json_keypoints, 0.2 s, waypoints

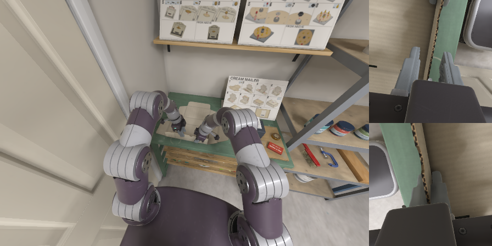R 492 46 27, 4 29 -96, 100 0 4, 7. L 492 141 84, 3 -29 -96, -100 0 -3, 30. Base. Camera 20 19 733, 64 15 -75, 23 -97 0
{"right": {"points": [488.0, 11.3, 141.9, 478.9, 46.1, 26.7, 505.8, 46.1, 27.6]}, "left": {"points": [488.6, 176.3, 198.6, 467.2, 140.9, 83.3, 517.2, 140.9, 84.8]}, "base": [0.0, 0.0, 0.000]}

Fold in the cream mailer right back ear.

{"right": {"points": [487.4, -13.1, 142.1, 481.9, 21.6, 26.9, 501.9, 21.4, 27.7]}, "left": {"points": [477.2, 202.4, 229.5, 468.7, 169.6, 113.5, 497.6, 169.6, 115.0]}, "base": [-0.1, 0.0, 0.000]}
